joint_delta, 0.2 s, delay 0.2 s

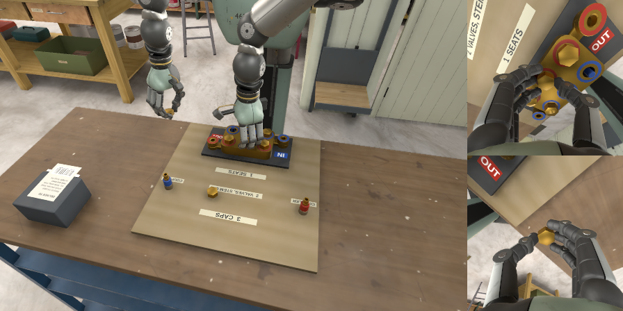R joints 128 44 -129 137 -66 9 -151, 389 -227 121, 3 -4 -100, 84 -54 5, 22, tips 0 -19 145, 23 12 145, 0 21 147, -23 14 145. L joints 123 6 -130 117 -44 14 -133, 421 24 75, 0 -1 -100, -85 -52 0, 28, tips 0 23 145, 23 -13 146, 0 -22 147, -23 -12 145. Torso joints 743. Base. Camera 1013 140 618, -68 -18 -71, -24 97 -2

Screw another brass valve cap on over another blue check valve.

R501500500500500500500486t500507498i500501500m500490497r500500500 L499500499500499499502511t500505500i500489501m500495500r500489501 B500500500
